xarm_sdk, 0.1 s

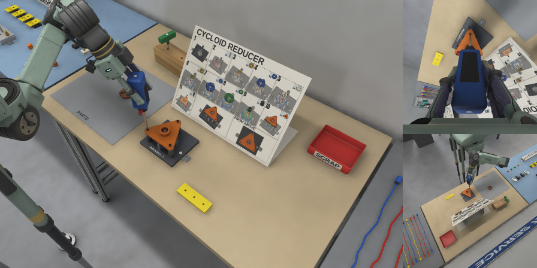R 501 -275 228, 24 -36 -90, 83 56 0, 41. Base. Camera 127 -839 831, 47 43 -77, 66 -76 -2
arm.set_servo_cartesian([500.7, -274.8, 227.8, -179.8, 25.8, 124.1])
arm.set_gripper_position(294)
base.move(0.0, 0.0, 0.0)

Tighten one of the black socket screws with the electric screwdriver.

arm.set_servo_cartesian([501.0, -275.0, 224.6, -179.8, 26.0, 124.3])
arm.set_gripper_position(226)
base.move(-0.1, -0.2, 0.0)
